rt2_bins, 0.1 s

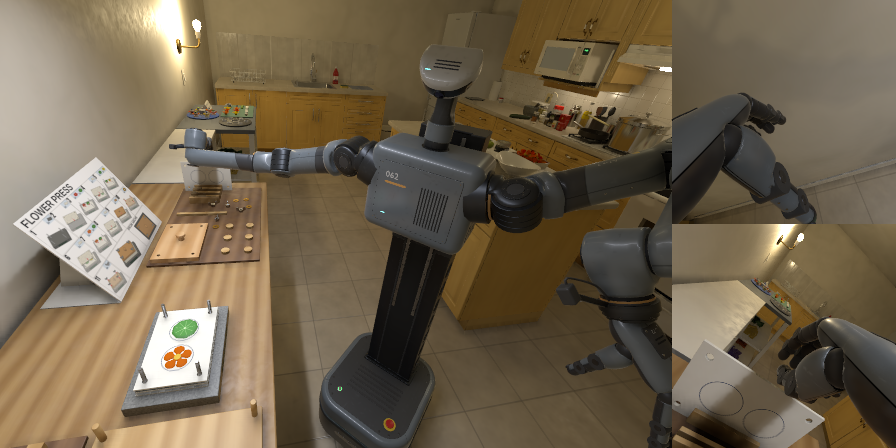R 81 -958 1035, -28 -29 -91, -64 -65 41, 12, tips 21 57 116, 27 85 124, 6 85 125, -13 40 66. L 379 443 1116, -1 0 -100, -50 -87 1, 96, tips 17 13 122, 29 -106 123, 6 -107 125, -18 -107 121. Camera 839 223 1548, -72 -45 -53, -57 82 8

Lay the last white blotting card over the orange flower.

0 128 129 121 128 128 128 225 128 128 128 128 128 128 128 128 128 128 128 128 128 128 128 128 128 128 0 128 128 128 128 128 128 128 128 128 128 128 128
